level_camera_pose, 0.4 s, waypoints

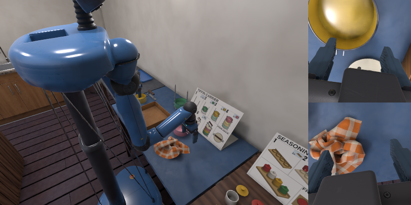R 175 755 705, 5 100 2, 47 0 -88, 94. L -210 823 1348, -1 100 -1, 43 0 -90, 73. Base. Camera 1749, -4 57 82, 100 6 0
R544689426505600502547500412094 L448706587499600499543500410073 B500500500

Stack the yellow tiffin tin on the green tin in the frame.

R544689427 L456721585499600500542501409050
